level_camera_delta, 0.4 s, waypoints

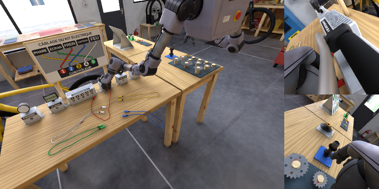R 424 458 1307, -2 100 -2, -55 0 84, 96, tips 15 -12 123, 26 105 124, 5 106 125, -16 106 122, -40 102 103. L -329 624 870, 0 100 0, 78 0 62, 6, tips 13 -34 125, 21 -55 125, 5 -54 125, -12 -43 56, -28 -40 51. Base. Camera 672, -5 63 77, 100 7 0

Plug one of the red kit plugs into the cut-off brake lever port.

R500500500 L496500506501500500494t503486496i499507497m500504498r500500500l500500500 B500500500
